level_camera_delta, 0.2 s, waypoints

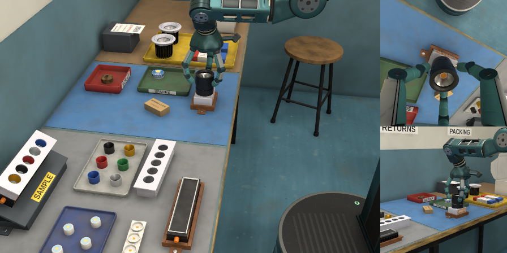R 44 646 1145, -3 99 -11, -27 -11 -96, 64, tips 0 -40 153, 34 20 152, -35 20 153. Base. Camera 736, 0 59 81, 100 0 0

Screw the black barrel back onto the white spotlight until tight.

R500500500501482500485t500508499i494497501m507496500 B500500500
